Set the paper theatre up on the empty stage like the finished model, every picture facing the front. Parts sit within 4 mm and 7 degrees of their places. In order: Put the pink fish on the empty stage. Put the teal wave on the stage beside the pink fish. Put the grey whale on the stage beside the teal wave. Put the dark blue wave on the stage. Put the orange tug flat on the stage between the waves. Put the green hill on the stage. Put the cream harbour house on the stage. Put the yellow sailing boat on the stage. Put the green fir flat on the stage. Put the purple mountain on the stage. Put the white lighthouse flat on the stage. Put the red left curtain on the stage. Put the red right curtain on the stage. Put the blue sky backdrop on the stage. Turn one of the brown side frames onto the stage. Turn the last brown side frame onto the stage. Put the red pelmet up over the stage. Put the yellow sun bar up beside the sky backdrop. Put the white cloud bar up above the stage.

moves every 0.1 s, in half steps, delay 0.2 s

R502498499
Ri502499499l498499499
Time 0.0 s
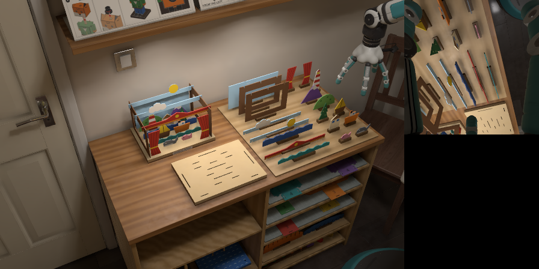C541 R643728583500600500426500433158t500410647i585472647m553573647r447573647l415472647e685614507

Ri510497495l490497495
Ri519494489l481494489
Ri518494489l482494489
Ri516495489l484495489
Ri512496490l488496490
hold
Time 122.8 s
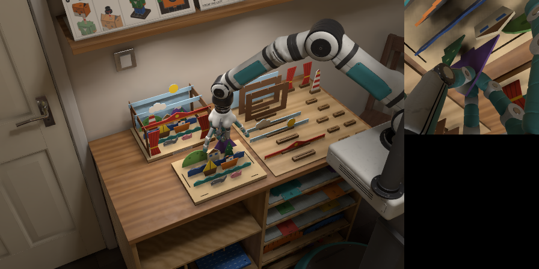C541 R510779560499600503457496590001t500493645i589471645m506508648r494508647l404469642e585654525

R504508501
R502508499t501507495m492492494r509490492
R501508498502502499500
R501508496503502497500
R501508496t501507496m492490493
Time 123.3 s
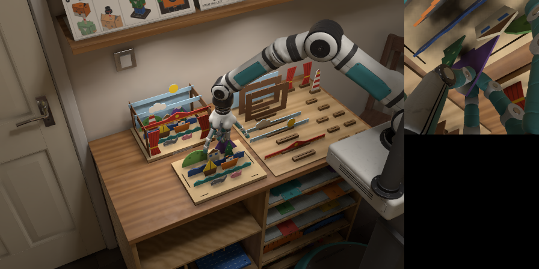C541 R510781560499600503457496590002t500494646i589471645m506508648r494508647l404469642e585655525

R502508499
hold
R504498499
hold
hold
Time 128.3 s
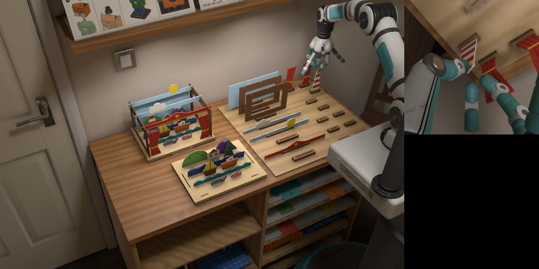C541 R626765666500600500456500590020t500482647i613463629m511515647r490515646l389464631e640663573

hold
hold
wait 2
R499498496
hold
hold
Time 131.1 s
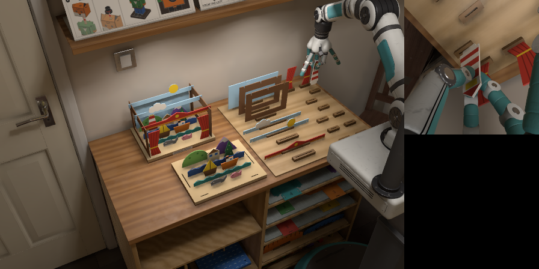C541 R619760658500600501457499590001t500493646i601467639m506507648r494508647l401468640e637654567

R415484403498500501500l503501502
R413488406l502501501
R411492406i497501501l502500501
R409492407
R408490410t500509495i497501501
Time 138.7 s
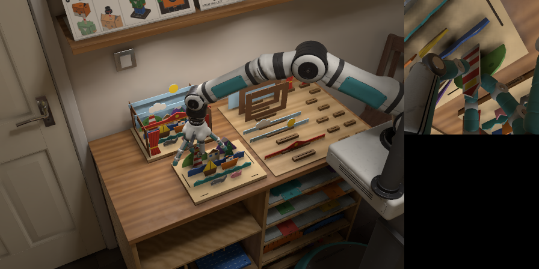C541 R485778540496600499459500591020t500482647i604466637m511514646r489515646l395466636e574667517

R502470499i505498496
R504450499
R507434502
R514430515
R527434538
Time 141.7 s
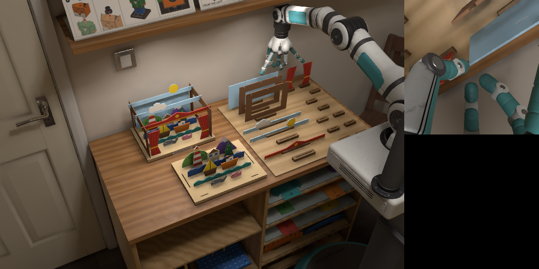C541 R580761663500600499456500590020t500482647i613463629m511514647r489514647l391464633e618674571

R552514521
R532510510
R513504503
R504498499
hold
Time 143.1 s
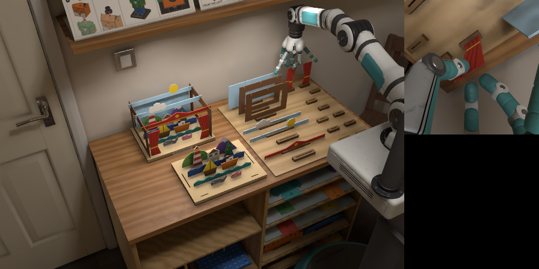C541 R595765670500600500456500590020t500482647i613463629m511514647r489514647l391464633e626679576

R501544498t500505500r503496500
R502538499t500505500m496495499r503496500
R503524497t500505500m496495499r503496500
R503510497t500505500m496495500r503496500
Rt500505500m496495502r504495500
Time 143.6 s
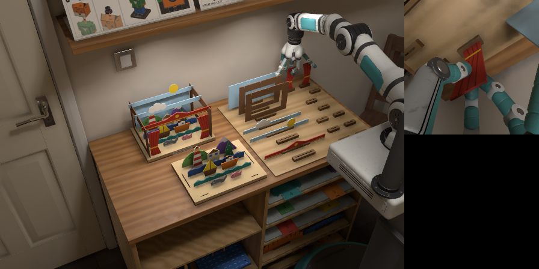C541 R595774670500600500456500590010t500487647i613463629m507510647r492511647l391464633e626683577

Rt500505500m496495502r505494502
Rt500502499m497496497r505495500
Rt500505496i499501501m495493493r505495494l498499498
R501492498t500509493i495502504m493491490r507492489l501501501
R501480498t500511493i493502506m492491492r507493490l504502503
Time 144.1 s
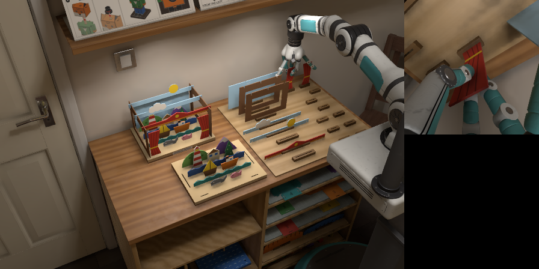C541 R595775670500600500456500590003t500492648i613463629m506507651r493508652l391464633e626684577

R501464498t500510494i494502505l506502504
R503450497i494502505l505501504
R509434493t500508495i494502505
R517428487i494502504
R530440473i494502504l500500499
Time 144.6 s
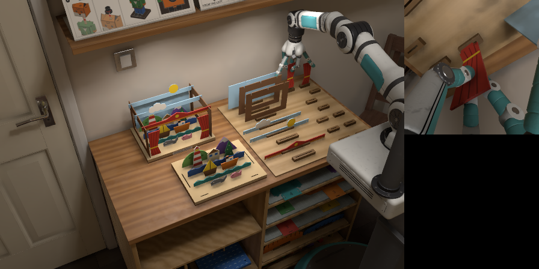C541 R595768670500600500456500590001t500493646i605466636m506507648r493507647l400467640e626680576

R541462455
R537480433i495502503m493490493
R524492416
R500496398500500500500i496501502r508492493l497499498
R478496384i496501502
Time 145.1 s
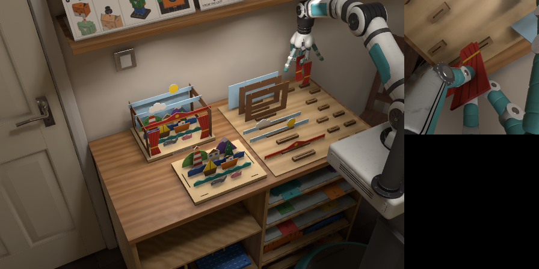C541 R603756660500600500456500590001t500493646i598468641m506507648r493507647l404468642e630658568

R460494380500500500500
R449492384t500508496i497501502m494491494
R443492387
R439494393
R435494394m493491493
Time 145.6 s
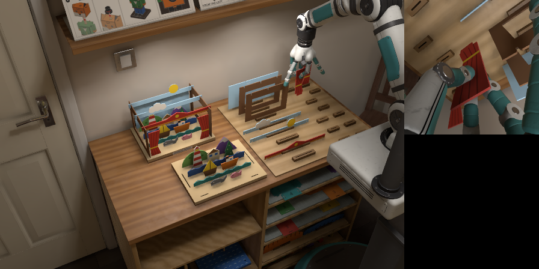C541 R595755630500600502456499590001t500492646i592470644m506506648r494507647l403468642e629637550

R431496397i501500499
R430498397501500502500
R428498400
R425500403i498500500
R423504403
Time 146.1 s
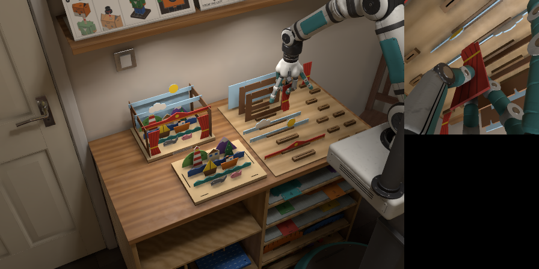C541 R576754601500600502457498590001t500492646i591470644m506506648r494507647l403468642e624629534

R423506403
R423504405
R425504403501500502500
R426502400
R428502400
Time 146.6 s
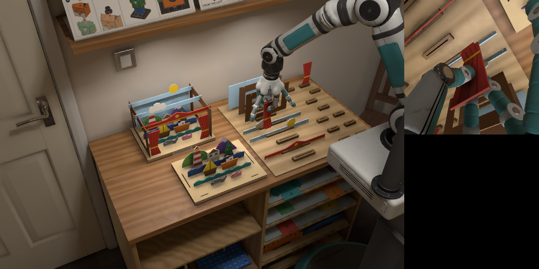C541 R554755574500600502457498590001t500492646i589471645m506506648r494507647l403468642e616628524

R428500400
R426502400
R426504400
R425506403
R422506406501500502500
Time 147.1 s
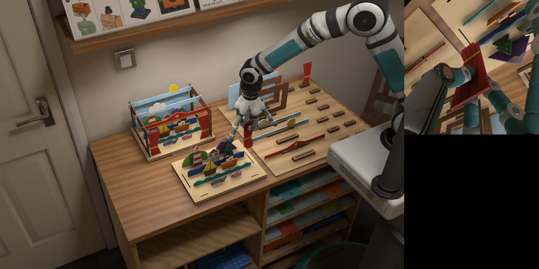C541 R532756546499600503457497590001t500492646i589471645m506506648r494507647l403468642e606630514

R418512409
R417516411
R416520416
R418524421
R430532435
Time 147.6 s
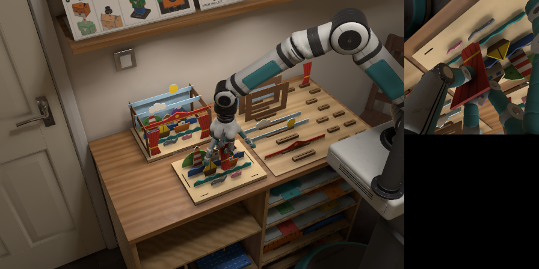C541 R509760520499600503457497590001t500492646i589471645m506506648r494507647l403468642e592638504

R445540451i500501501m494491494r508492493
R469538471
R488534487
R499520496
R502504499501500502500
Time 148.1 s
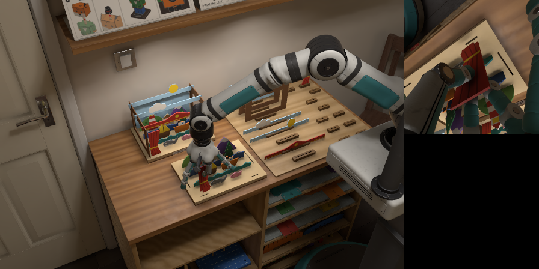C541 R491770504500600503457497590001t500492646i590471645m506506648r494507647l403468642e579653498

hold
hold
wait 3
R504498501
hold
hold
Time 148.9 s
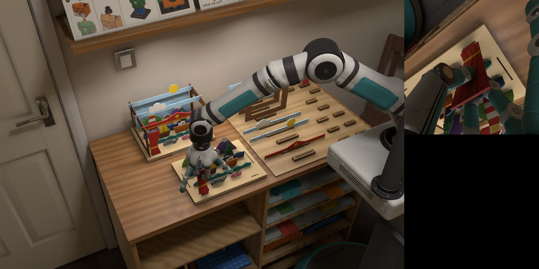C541 R491772504499600503457496590001t500492646i589471645m506506648r494507647l403468642e578655498

R502498501497504503500
R503496503495508505500
R505496503497506505500
hold
hold
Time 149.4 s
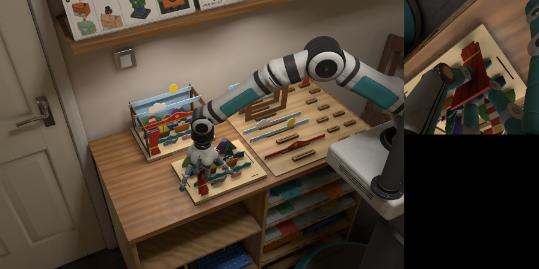C541 R491772505496600501460497592001t500492646i589471645m506506648r494507647l403468642e579654499

hold
R502498499
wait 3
R503502497
R503506495
R503508497
R502508499
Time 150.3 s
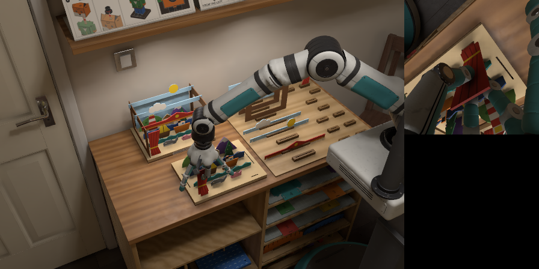C541 R491773504496600501460497592001t500492646i589471645m506506648r494507647l403468642e579653499

R502508501
R502508501
R502508499
R502506499
hold
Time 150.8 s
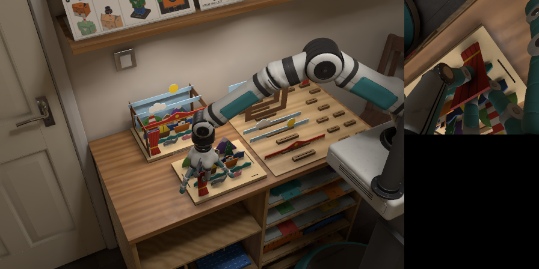C541 R491776504496600501460497592001t500492646i589471645m506506648r494507647l403468642e578655499

hold
Rt501505497m497495497r505495496l499500499
Rt500501499m499499499r501499499l499500500
Rt500499500m500501500r500501500
hold
Rt500499500m501500500r500500499
Rt500499500m501501500r499501500l501500500
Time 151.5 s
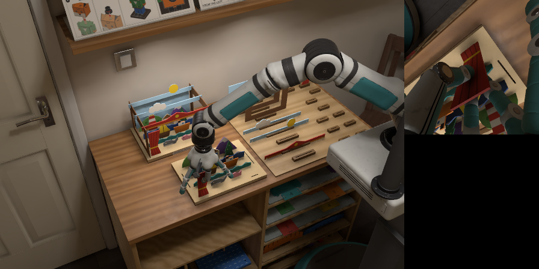C541 R491777504496600501460497592003t500492646i589471645m507507648r493508647l403468642e578656499

Rt500496499i502499499m502503499r498503499l500500501
Rt500491500i511496493m504507499r496506500l492498495
Ri513495492l488496492
Rt500495501i513496492m502505500r498504500l488496491
Ri512496491m501502500
Ri511497492l496499496
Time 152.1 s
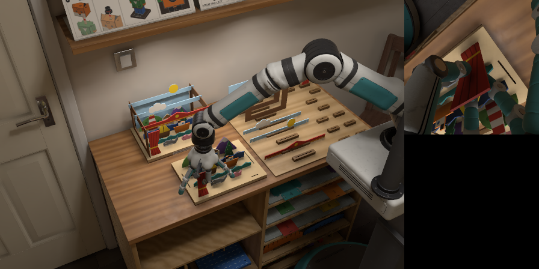C541 R491777504496600501460497592016t500484646i597469641m510513647r490513647l397467638e577656499

R504490499i509497493l496499496
R504472499
R502452499l498499498
R505434503
R514426513
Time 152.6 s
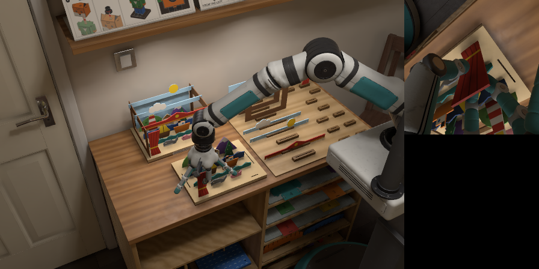C541 R491774504496600501460497592020t500482647i612464630m511514647r489515646l392465634e578654499

R529430536
R544442560l496499496
R560458581
R570472595
R574482600
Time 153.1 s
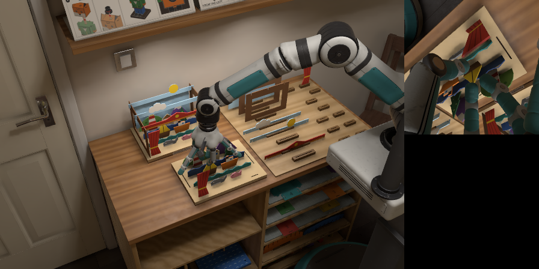C541 R496757512495600501460497592020t500482647i612464630m511514647r489515646l392465634e588643502

R574490602
R574494602501500498500
R574494600501498498500l496499497
R576494599
R576494601503498497500
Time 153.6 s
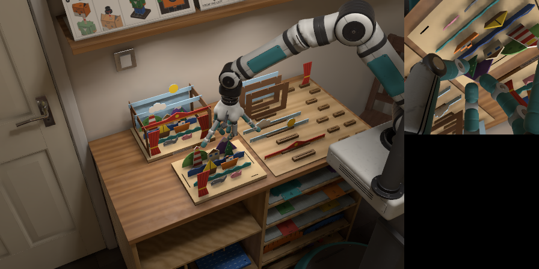C541 R514753537496600501460497592020t500482647i612464631m511514647r489515646l392465634e600634512

R574496602l497499497
R574498600504498499500
R576500599
R576500601503500497500
R574502602503498497500
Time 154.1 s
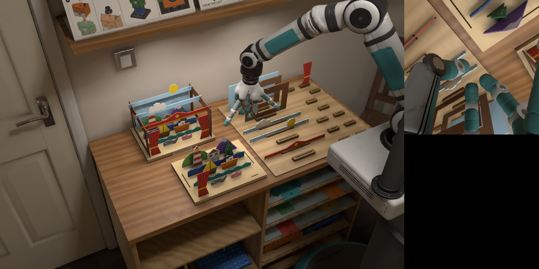C541 R537752568497600503458496591020t500482647i612464631m511514647r489515646l388464630e609630522

R572504600
R574504602
R576504601503500497500
R574504602
R574506600
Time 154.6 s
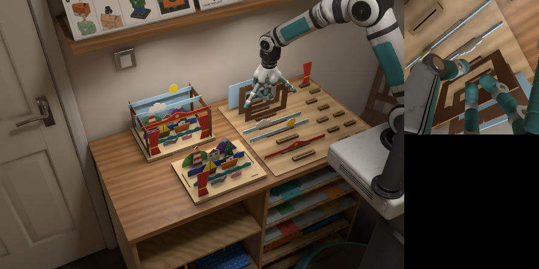C541 R557753597498600504457496590020t500482647i612464631m511514647r489515646l387464629e616632534

R574504600
R574504600
R574506602
R574506602
R574506602
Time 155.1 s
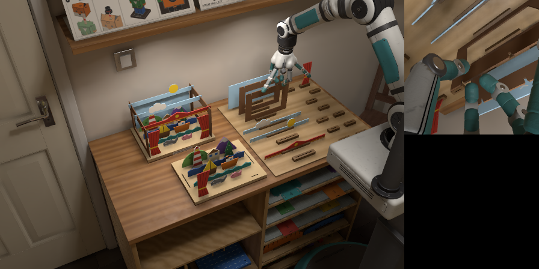C541 R577755625499600504457496590020t500482647i612464631m511514647r489515646l387464629e622638547

R574506600
R574508600
R574510600
R574512600
R570514593
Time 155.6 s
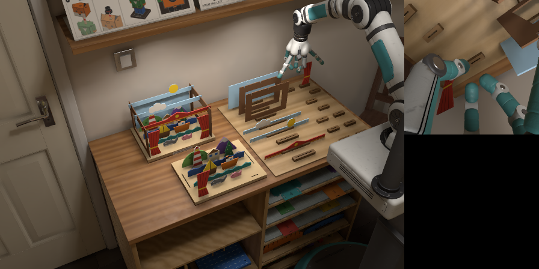C541 R598757654499600504457496590020t500482647i612464631m511514647r489515646l387464629e629652563

R560516579
R547518564
R530520541
R517518522
R507508509
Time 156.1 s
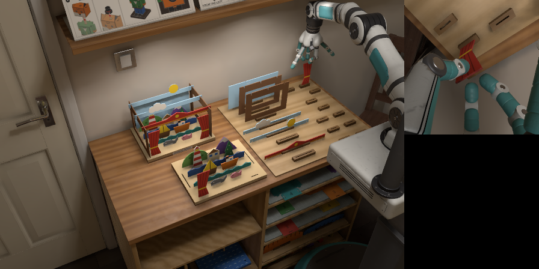C541 R615762677499600504457496590020t500482647i612464631m511514647r489515646l387464629e636676577

hold
hold
hold
hold
hold
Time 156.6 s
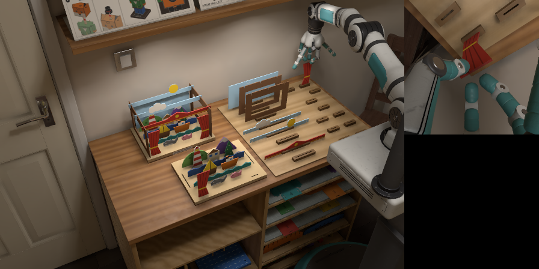C541 R617765681499600505457495590020t500482647i611464631m511514647r489515646l387464629e637682579

R499498496
hold
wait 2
R501518496498498501500t500503500m498497500r501498500
R501538496t500505500m496496500r503496500
R501546498498500501500t500505500m496495500
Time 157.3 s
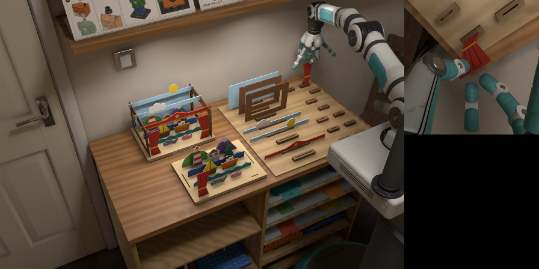C541 R617765681499600505457495590020t500482647i612464631m511514647r489515646l387464629e636682579

R502538499t500505500m496495499r503496500
R501526498t500505500m496495499r503496500
R501510498t500505500m496495500r503496500
Rt500506500m496495501r504496500
Rm496495502r505495501
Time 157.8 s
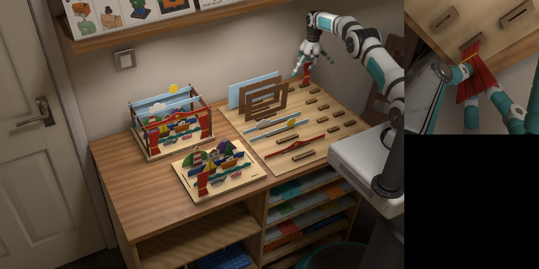C541 R617775681499600503456497590006t500490647i611464631m506508647r492510647l387464629e636689581

Rt500502499m498498498r506494501
R501498498t500505496m494493494r504496495l501500501
R501490498t500509494i498501502m493491492r506493492l505502505
R501480496t500512493i494502505m491489492r507492490l506502505
R501464496t500511494i492502507l506502505
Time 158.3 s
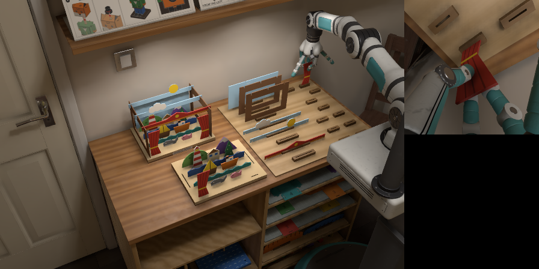C541 R617775681499600503456497590002t500492647i611464631m506507649r494507650l388464630e636690581

R498452492t500510494i493502506l506502505
R490440474i494502505l506502505
R480434452r507492494l506502505
R472442431
R466458416
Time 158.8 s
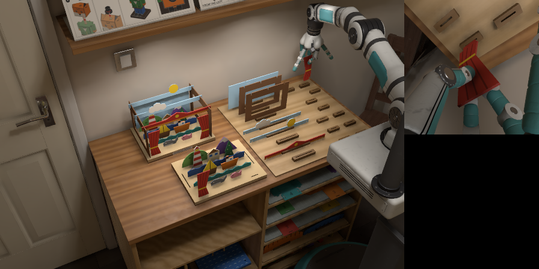C541 R615764677499600504457496590001t500493647i603467638m505507649r493507647l396467637e636679578

R461472405
R455482392
R451490385t500509495i499500501
R450494381
R450498381
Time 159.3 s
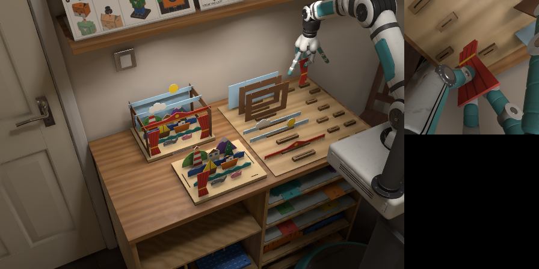C541 R604755652499600504457496590001t500493646i601467639m505507649r493507647l400468640e632650563

R450500383
R449502384
R445504387
R443504387
R445506387500500500500
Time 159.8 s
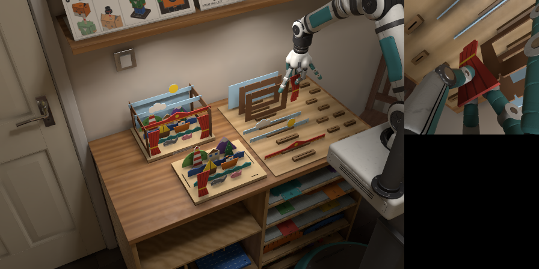C541 R589755619499600504457496590001t500493647i599468641m505507649r493507647l400468640e628634545

R445506387
R445504387501500502500
R443504387
R443504387501500502500
R445506387501500502500
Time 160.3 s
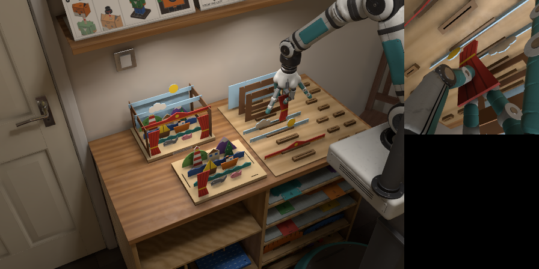C541 R572757588499600506457495590001t500493647i598468641m505507649r493507647l400468640e624626529

R445508387
R443508387501500502500
R444510389
R446514389
R446522390m492489492r508492494
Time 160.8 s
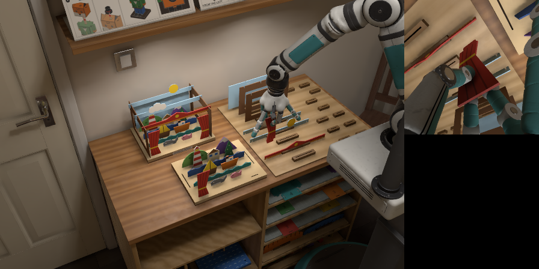C541 R556760557498600508457493590001t500493647i598468641m505507649r493507647l400468640e619624516

R452528401
R461534420
R472538445
R486536473
R497528490
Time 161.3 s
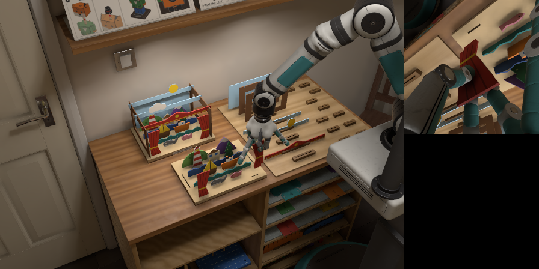C541 R542768530499600507457493590001t500493647i598468641m506507649r494507647l400468640e609627508

R501512498
hold
hold
hold
hold
hold
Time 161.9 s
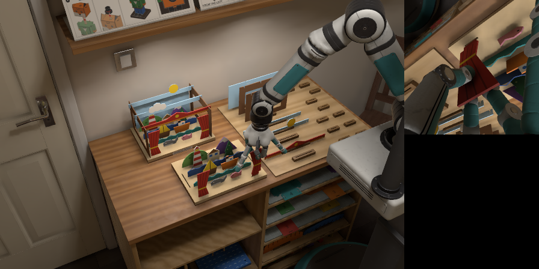C541 R541773528498600507457493590001t500493647i598468641m506507649r494507647l400468640e604630508

R504498501
hold
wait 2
R502498501497504503500
R504498501493506506500
R504498501495504505500
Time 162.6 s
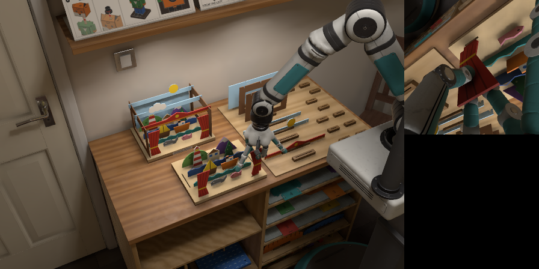C541 R541773528498600506457493590001t500493647i598468641m506507649r494507647l400468640e604630508

hold
hold
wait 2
R502500499t500508495m493488492r508492493
R501506498
R501510498
